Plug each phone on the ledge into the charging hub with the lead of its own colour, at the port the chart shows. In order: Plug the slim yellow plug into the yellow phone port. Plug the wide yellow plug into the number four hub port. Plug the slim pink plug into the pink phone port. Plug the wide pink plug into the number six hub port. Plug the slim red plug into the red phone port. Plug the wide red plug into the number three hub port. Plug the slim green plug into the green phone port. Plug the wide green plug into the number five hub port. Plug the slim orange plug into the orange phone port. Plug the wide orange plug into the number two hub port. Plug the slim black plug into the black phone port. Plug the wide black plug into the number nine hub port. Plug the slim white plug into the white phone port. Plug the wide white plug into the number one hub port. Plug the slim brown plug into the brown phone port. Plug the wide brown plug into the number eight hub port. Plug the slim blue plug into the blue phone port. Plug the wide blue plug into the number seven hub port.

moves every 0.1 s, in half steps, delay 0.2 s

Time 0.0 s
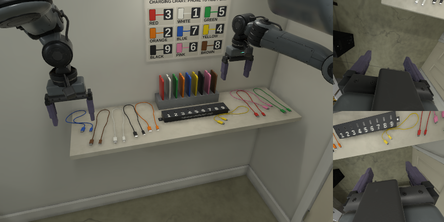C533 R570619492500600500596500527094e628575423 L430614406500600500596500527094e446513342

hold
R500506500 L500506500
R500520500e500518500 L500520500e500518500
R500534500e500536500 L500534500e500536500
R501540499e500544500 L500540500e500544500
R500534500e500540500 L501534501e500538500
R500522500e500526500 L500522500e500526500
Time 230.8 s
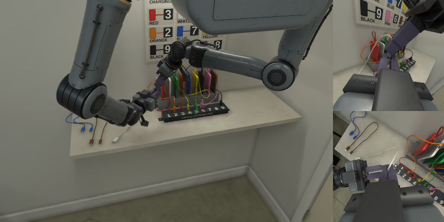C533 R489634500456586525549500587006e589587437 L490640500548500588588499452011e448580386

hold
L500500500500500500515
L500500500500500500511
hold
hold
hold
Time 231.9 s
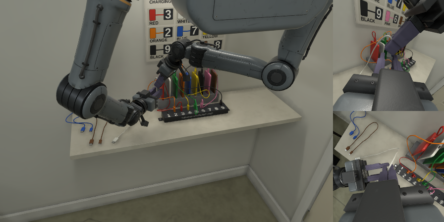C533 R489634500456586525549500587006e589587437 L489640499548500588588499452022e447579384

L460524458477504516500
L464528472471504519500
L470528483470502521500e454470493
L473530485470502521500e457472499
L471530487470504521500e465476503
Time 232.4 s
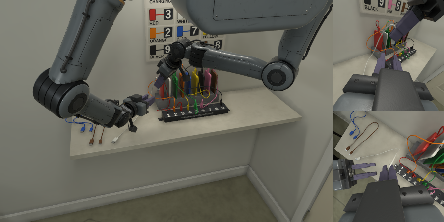C533 R489634500456586525549500587006e589587437 L479646488548526584586502450022e436571377

L470528486470504518500e469480504
L470528486471502519500e469480507
L470528486470502521500e471482511
L471528484470504521500
L470526483470504521500
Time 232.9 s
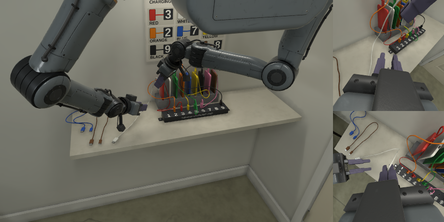C533 R489634500456586525549500587006e589587437 L472654485543555572585503447022e427566379

L468526481468504520500
L470526483468504520500
L468526484470504521500
L468526481470504521500
L468526481470502521503
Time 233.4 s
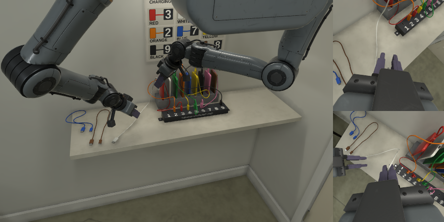C533 R489634500456586525549500587006e589587437 L463661480532580551582504443022e422563385

L468524481470502521500
L468524481468504520500
L467522483468504520500
L470522483470502521500
L468522481470502521500
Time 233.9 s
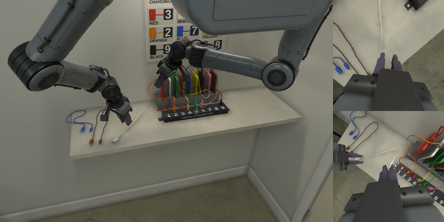C533 R489634500456586525549500587006e589587437 L454668475515596524580502440025e422565395

L474518484474502517500
L481512491481502512500
L490508493488502508500
hold
L499500499
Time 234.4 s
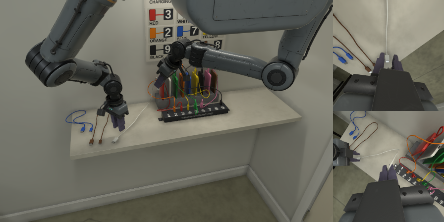C533 R489634500456586525549500587006e589587437 L447672471501600502578501438025e426568405

hold
hold
hold
L497504494500496500500
L494508489500492500500
L488516478500484500500
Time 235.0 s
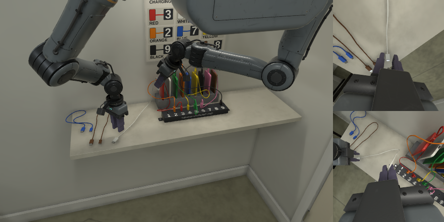C533 R489634500456586525549500587006e589587437 L447673471500600500578500438025e426568405

L483522471500478500500
L479528467500476500500
L480530468500476500500
L488530478500484500500
L493530490500492500500
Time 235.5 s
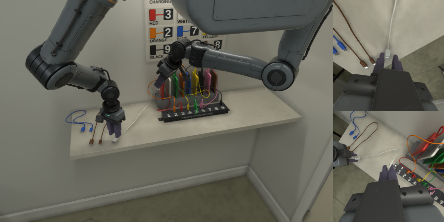C533 R489634500456586525549500587006e589587437 L443678463500600500588500453025e426569400

L499524499
L500518500
L500510500
hold
hold
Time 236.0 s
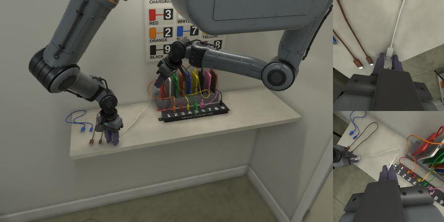C533 R489634500456586525549500587006e589587437 L441685461500600500591500458025e428570400

L500500500500500500475
hold
hold
hold
hold
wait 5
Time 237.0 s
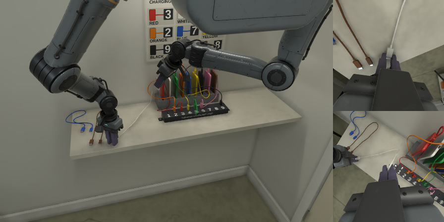C533 R489634500456586525549500587006e589587437 L441685461500600500591500458015e428570400

L500498500
L500482500
R501500501 L501462501503500500500
R504498504500506500500 L500444508511498497500
R510496510501512501500 L499434513521498492500
R518492516503522503500 L499442518528498488500
R525488523504530504500 L501456523534496487500
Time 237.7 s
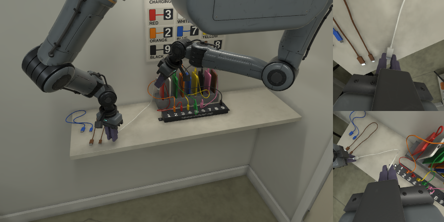C533 R490634501457586526552500586006e590587437 L441675463501600506591501459015e423565393

R528486529504534504500e521500519 L504466525535496489500
R529488530504536504500e516498523 L502470524536498487500
R528488532504536504500e512498531 L498470526536498487500
R527490539504536501500e503496535 L499470524536496487500
R522492550501536501500e486494539 L501472523536496487500
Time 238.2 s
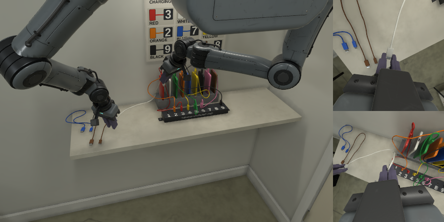C533 R497631508463583541575500567006e596587443 L442664469512592536592503462015e417557381

R515496560500536500500 L499470521536496487500
R506502579496532499500 L498470523536496487500
R495508591493528496500 L498468523535496489500
R489510588493522496500 L499468521535496489500
R487508573494518497500 L499470521536496487500
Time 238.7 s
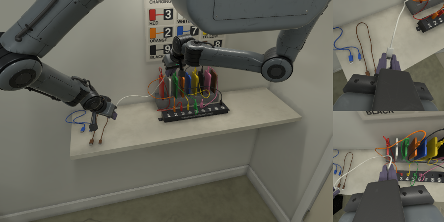C533 R501630525478584550592500539006e585584454 L442656475520573565594504466015e419554373

R493506548494512497500 L499470518535496486500
R497504527496506499500 L499468518534496487500
R498502511 L499466518535496489500
L499468518536496487500
L498466520536496487500
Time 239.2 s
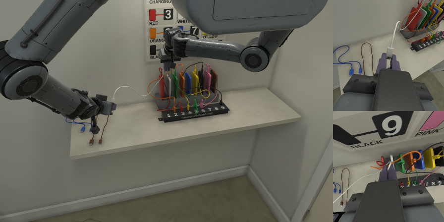C533 R499632539486587548596500527006e575581460 L441647481525545586596503471015e424559369

L498466520535496489500
L498466517534496487500
L499468516532498489500
L498476511527498492500
L499484507517498494500
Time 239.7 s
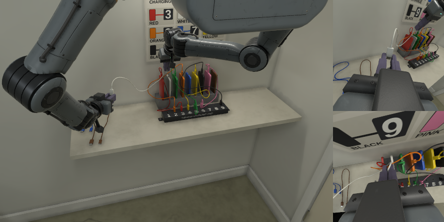C533 R499632540486587548596500528006e575581459 L441637485525512596597501475015e433567371

L500492503508500497500
hold
hold
hold
R504504501
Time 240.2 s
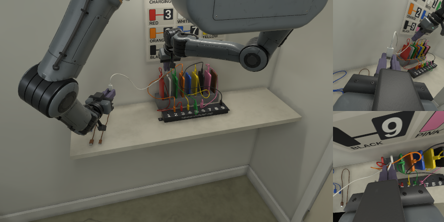C533 R499632540486587548596500528006e575581459 L440635487525500597597500475015e436569372

R507510504
R512518505500502500500
R513524507
R509518511501500501500
R503510514
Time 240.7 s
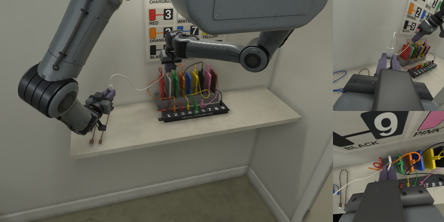C533 R501635541487587548596500527006e576581459 L441635487525500597597500475015e436569372

R499504513
R498502511
R497502506
R499504501
R500506500
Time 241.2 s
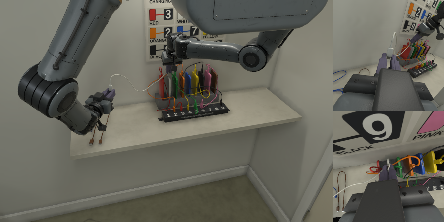C533 R501637544486586548596500527006e575581459 L441635487525500597597500475015e436569372

R501506501
R501508501
R501510501
R503510500
R504512498
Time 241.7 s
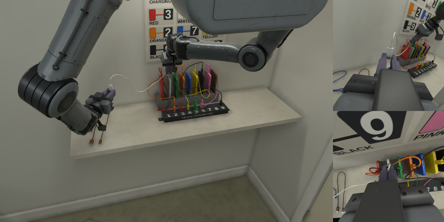C533 R501638544486586549596500527006e574580459 L441635487525500597597500475015e436569372

hold
R503512500
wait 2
R506514500
R506516500
R506518497
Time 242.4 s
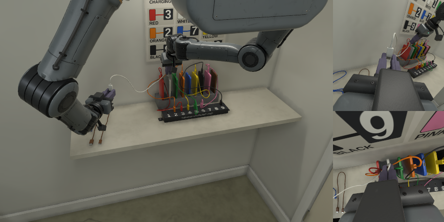C533 R501639544486586549596501527006e574581459 L441635487525500597597500475015e436569372

hold
R504514498
hold
R503508500
R503504500
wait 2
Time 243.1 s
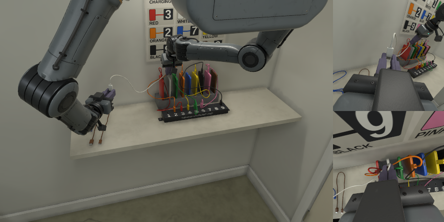C533 R501639544486586549596500527006e574581459 L441635487525500597597500475015e436569372

R500502500499500499515
hold
hold
hold
hold
hold
